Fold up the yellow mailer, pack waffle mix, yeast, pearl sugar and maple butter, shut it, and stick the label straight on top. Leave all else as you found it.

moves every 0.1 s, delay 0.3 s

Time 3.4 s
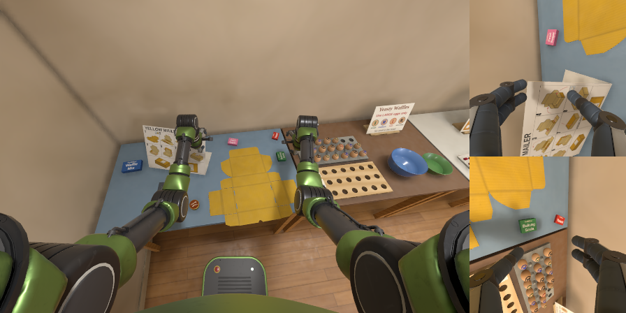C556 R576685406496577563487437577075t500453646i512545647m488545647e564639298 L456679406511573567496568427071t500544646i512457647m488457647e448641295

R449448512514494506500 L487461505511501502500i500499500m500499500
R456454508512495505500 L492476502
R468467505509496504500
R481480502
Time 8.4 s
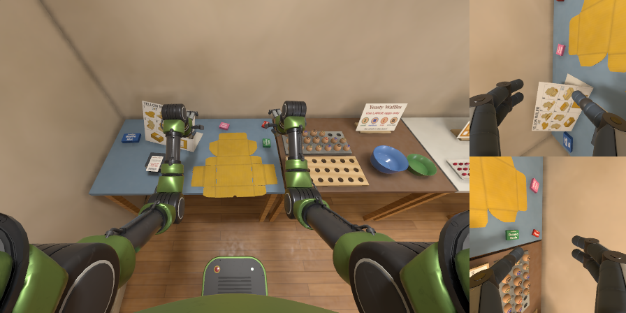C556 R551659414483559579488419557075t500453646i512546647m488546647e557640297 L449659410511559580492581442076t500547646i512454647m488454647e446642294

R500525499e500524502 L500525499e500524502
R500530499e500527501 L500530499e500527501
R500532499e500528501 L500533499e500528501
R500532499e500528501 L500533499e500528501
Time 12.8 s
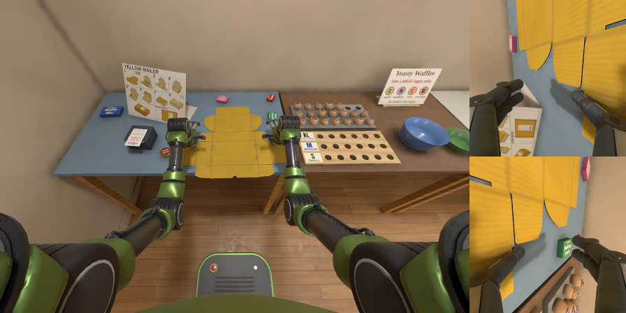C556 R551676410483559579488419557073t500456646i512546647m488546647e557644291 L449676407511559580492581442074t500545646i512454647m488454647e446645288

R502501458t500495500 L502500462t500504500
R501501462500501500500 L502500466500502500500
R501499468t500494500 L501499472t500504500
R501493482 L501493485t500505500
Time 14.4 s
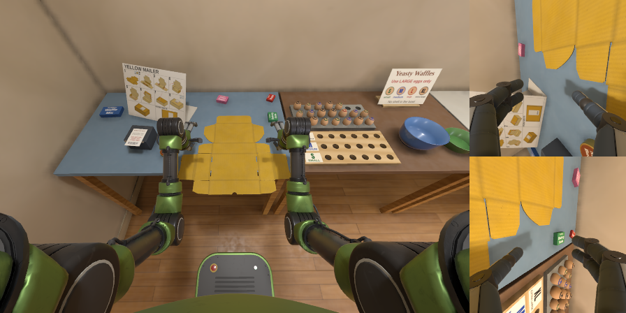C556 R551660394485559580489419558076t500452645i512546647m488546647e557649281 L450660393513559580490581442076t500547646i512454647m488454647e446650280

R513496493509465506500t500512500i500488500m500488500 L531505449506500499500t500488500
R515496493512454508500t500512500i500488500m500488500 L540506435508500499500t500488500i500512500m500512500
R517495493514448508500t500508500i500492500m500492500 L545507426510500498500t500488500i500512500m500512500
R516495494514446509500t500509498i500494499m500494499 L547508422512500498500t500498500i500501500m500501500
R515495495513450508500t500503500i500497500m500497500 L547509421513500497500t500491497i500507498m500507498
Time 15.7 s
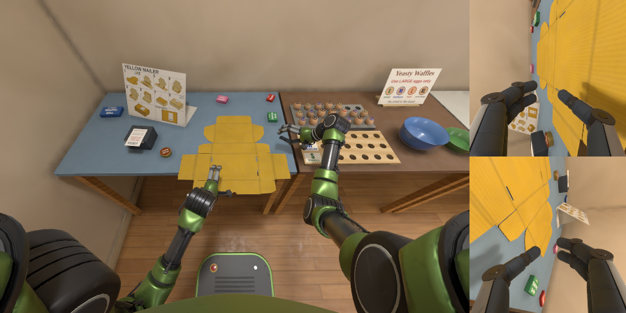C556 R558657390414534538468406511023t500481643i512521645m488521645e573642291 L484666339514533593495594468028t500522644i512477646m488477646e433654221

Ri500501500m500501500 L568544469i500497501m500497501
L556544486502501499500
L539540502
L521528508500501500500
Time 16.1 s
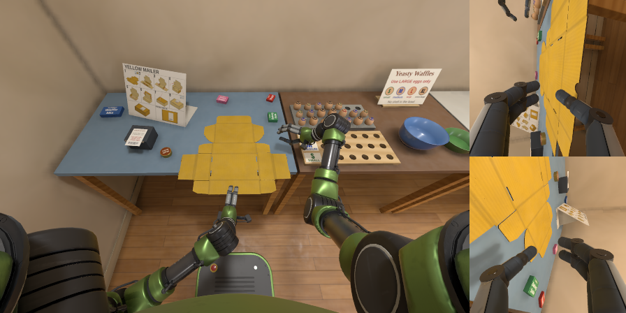C556 R558657390414534537467406510034t500474646i512525647m488525647e574642292 L506676320515522597497598479028t500523645i512478647m488478647e423654231

L509516507
hold
hold
hold
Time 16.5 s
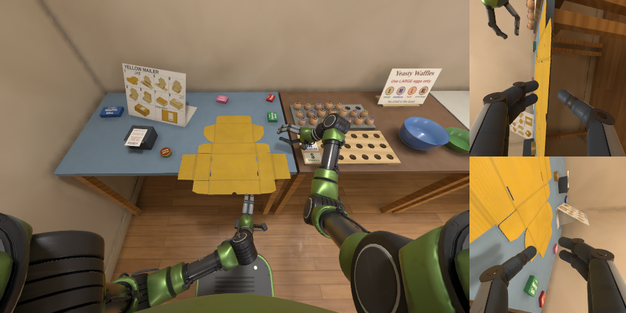C556 R558657390414534537467406510034t500474646i512525647m488525647e573642291 L518688319515520597497598480030t500524645i512477647m488477647e430656235

hold
hold
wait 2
R498499500
hold
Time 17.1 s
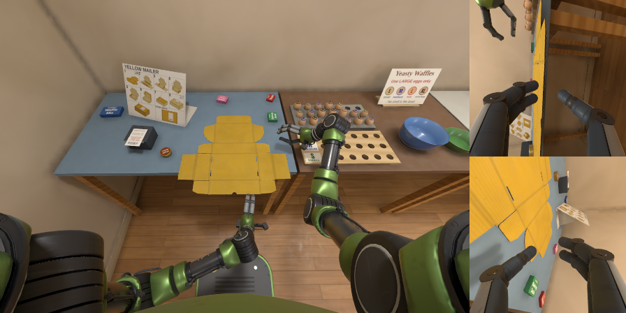C556 R558657390414534537467406510034t500474646i512525647m488525647e573642291 L519689320516521597497598480030t500524645i512477647m488477647e431656236

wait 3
L499499506t500495500i500505500m500505500
L500499513
L500499519t500495500i500505500m500505500
L500498521t500495500i500505500m500505500
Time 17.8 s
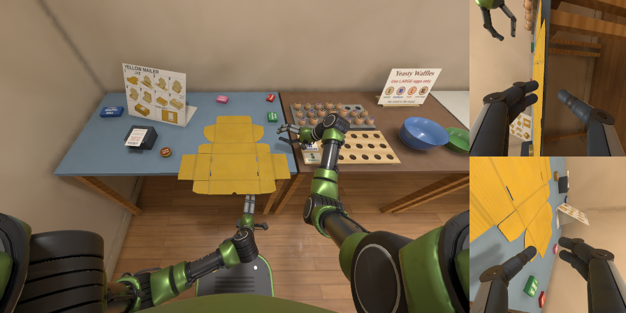C556 R558657390414534537467406510034t500474646i512525647m488525647e573642292 L518689320516521597497598480030t500524645i512477647m488477647e431656235

L500498522t500495500i500505500m500505500
L500498521t500495500i500505500m500505500
L500498515t500495500i500505500m500505500
Lt500495500i500505500m500505500
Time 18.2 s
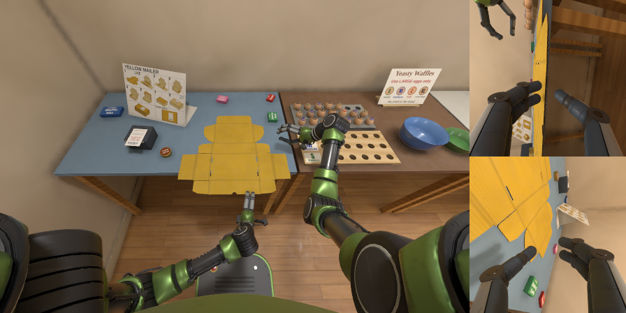C556 R558657390414534537467406510034t500474646i512525647m488525647e573642292 L519689325516521597497598480018t500518645i512483647m488483647e433656235

Lt500495500i500505500m500505500
Lt500495500i500506500m500506500
Lt500495500i500506500m500506500
R500501500 L499499499t500495498i500505498m500505498
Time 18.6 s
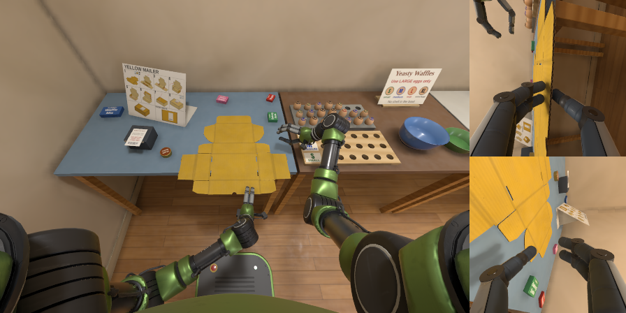C556 R558657390414534537467406510034t500474646i512525647m488525647e573642291 L519688330516521597497598480006t500512645i512489647m488489647e436657236

R501509505497500503500 L499493500t500484491i500513493m500513493
R503519512492500507500 L499486501499500500500t500474483i500520488m500520488
R501532518486501513500 L498478501t500472481i500522487m500522487
R498542521482502517500 L498472502499500500500t500473483i500522488
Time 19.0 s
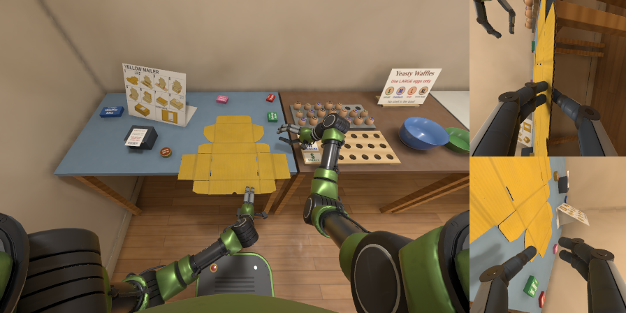C556 R558658390414534537468406511034t500474646i512525647m488525647e573642292 L519688331516521597497598480000t500509646i512492647m488492647e436657236

R492543519481502517500 L498468502499500500500
R488539514484502515500 L499465503498500500500
R489527507489501510500 L499464503
R492516502494501505500 L499463503
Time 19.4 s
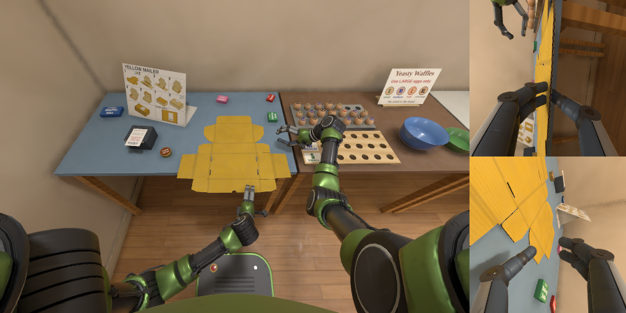C556 R558666395410528534478405522034t500474646i512525647m488525647e576637298 L518683331516521596497598479000t500507644i512493646m488493646e436657236

L499463503499500501500
L499463504
L499466504498500500500
L499472503
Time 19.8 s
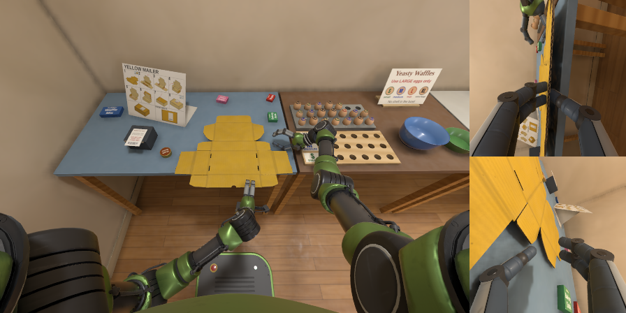C556 R555676399407520532492407535034t500474646i512525647m488525647e579628307 L518672332516523596496597477000t500507644i512493646m488494646e438657236

L499480502
hold
Lt500475484i500524487
hold
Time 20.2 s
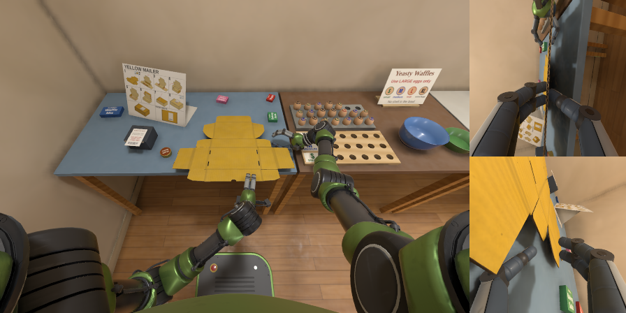C556 R555676399407521532492407536034t500474646i512525647m488525647e578628308 L518661334516525595496597475000t500507644i512493646m488494646e442657239

hold
R492500498500499500500
R484500497500497501500 L500499499500500501500
R474500496500495501500
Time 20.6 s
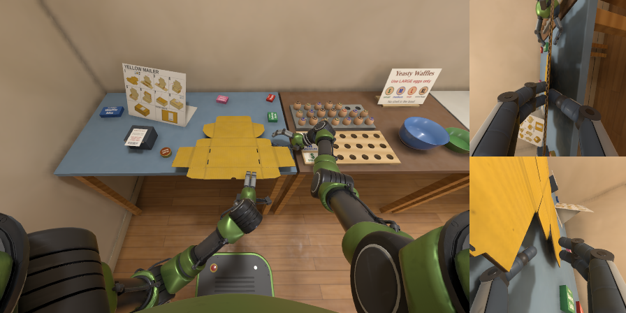C556 R555676399408521532491407536034t500474646i512525647m488525647e578628308 L518659334516525595496597475000t500507644i512493646m488494646e443657239

R466500496499493501500
R461500496499492501500
R459500497499491501500t500499500
R458500498499491501500
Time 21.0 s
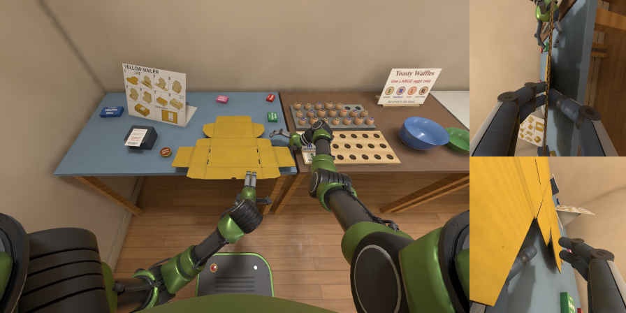C556 R550676398407521529490407536034t500474646i512525647m488525647e577628308 L518659334516525595496597475000t500507644i512493646m488494646e443657240

R459500499500491500500
R463500499500492500500
R469500499500494500500t500498499
R479499498500496501500
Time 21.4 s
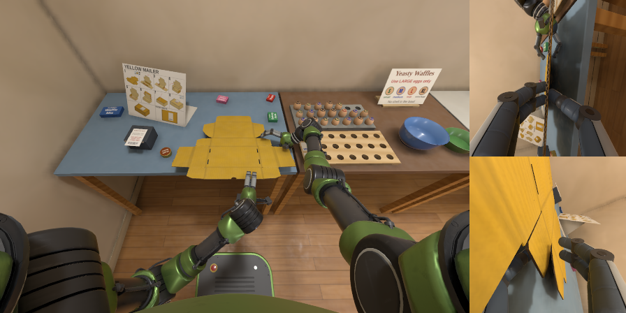C556 R537676398404521518487408537034t500474646i512525647m488525647e571625312 L518659334516526595496597475000t500507644i512493646m488494646e443657240

R487500498
R494500498500499501500t500499500
hold
hold
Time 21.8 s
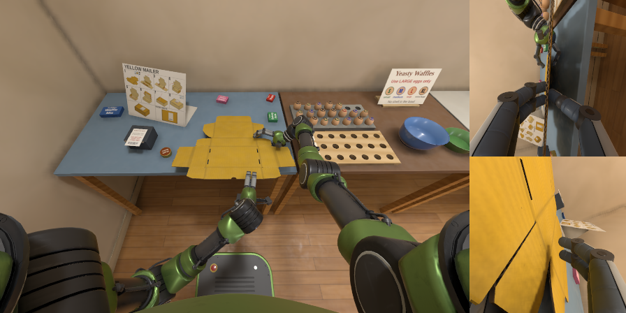C556 R530676398403521513485408536035t500473645i512525647m488525647e568622315 L518659334516526595496597475000t500507644i512493646m488494646e443657240

hold
Rt500503501i500495500m500495500
hold
Rt500504501i500495500m500495500
Rt500505500i500494500m500494500 Lt500476485i500524486m500522488
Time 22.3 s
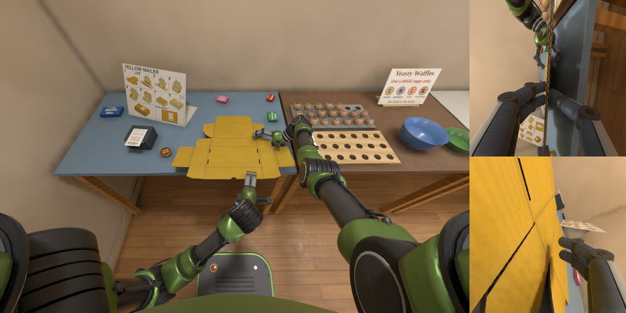C556 R529676398403522513484408537033t500474645i512524647m488524647e568622316 L518659334516526595496597475000t500507644i512493646m488494646e443657240

Rt500506500i500494500m500494500
Rt500506500i500494500m500494500
Rt500506500i500494500m500494500 L499500499
Rt500506500i500494500m500494500
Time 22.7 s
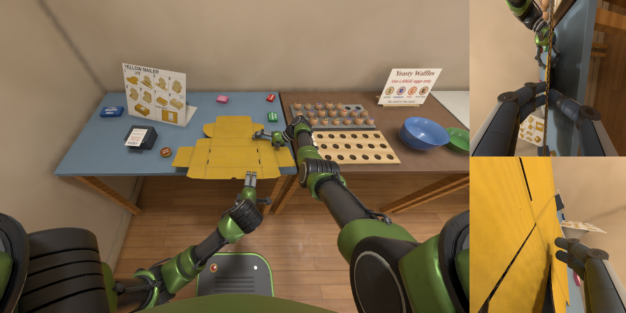C556 R529677398403521513485408536022t500479646i512518647m488518647e568622315 L518659334516526595496597475000t500507644i512493646m488494646e443657239

Rt500506500i500494500m500494500
Rt500506500i500494500m500494500
Rt500506500i500494500m500494500
Rt500502499i500499499m500498499
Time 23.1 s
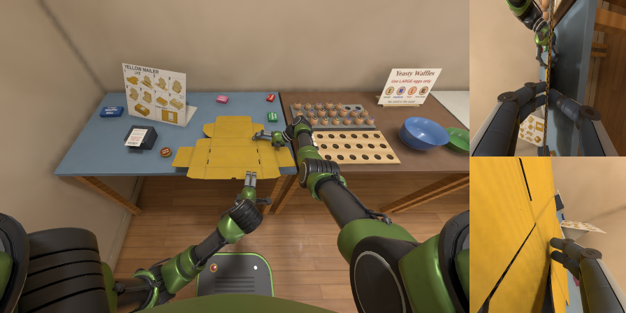C556 R529677398403521513485408536008t500486646i512511647m488511647e568622315 L518659334516526595496597475000t500507644i512493646m488494646e443657239

Rt500511494i500492496m500490495
Rt500522487i500484491m500482490
Rt500528482i500479488m500476486
R499499498
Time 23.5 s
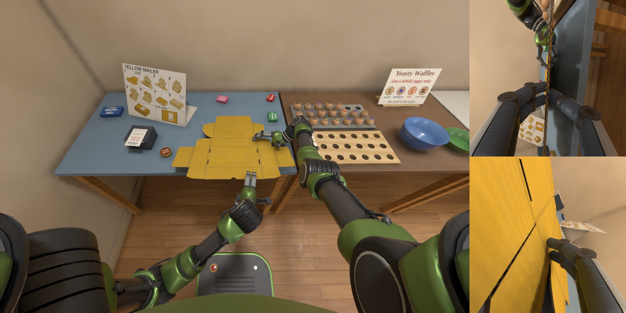C556 R529677398403521513485408536001t500490646i512507647m488508648e568622315 L518659334516526595496597475000t500507644i512493646m488494646e443657239

Rm500477487
hold
Ri500481490
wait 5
R499498499504499499500 L500501499t500476486i500525485
R499497499512497497500 L500505498
R499496499522495495500 L499510498501500500500
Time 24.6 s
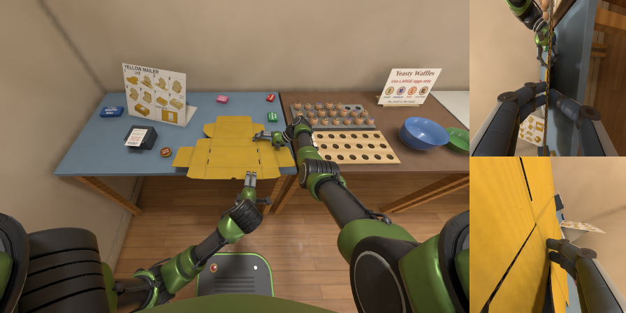C556 R529677398403520513485408536000t500492644i512505645m488507646e568622315 L518659334516526595496597475000t500507644i512493646m488494646e443657239

R499494498531493493500 L499514497
R499493496538491491500 L499517497
R499492495543490490500t500526484i500479489 L500520497501500500500
R499492492545489490500i500477488m500480489 L500522498
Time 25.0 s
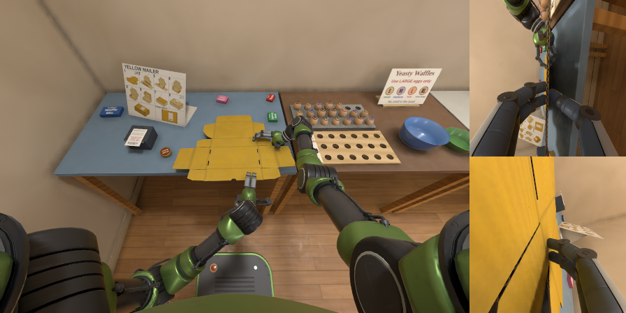C556 R529676398403522513480404518000t500492644i512506646m488506646e567628310 L518661333516525596496597475000t500507644i512492646m488494646e442657239

R499493490543488489500 L500523499
R499494487541488489500 L499524499501500501500
R499495485538488488500i500476487m500483491 L500523500502500500500
R499497483536488488500 L500523501
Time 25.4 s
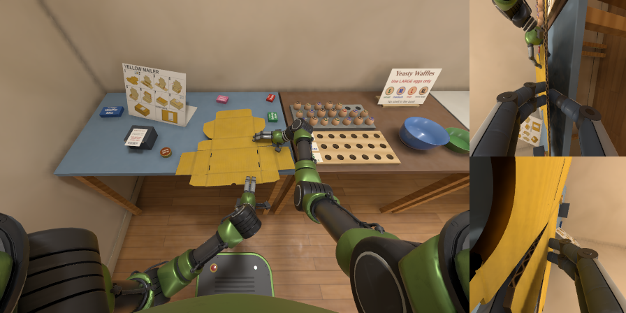C556 R529674397404526513471409471000t500491645i512507646m488503645e565638299 L518668332516524596496597476000t500507644i512492646m488495646e439657237

R499498481535488487500 L500523502
R499501480533487487500 L500523502
R499502479532487487500t500528483i500478488m500485492 L500522502501500501500
R498504480531487488500 L500521502
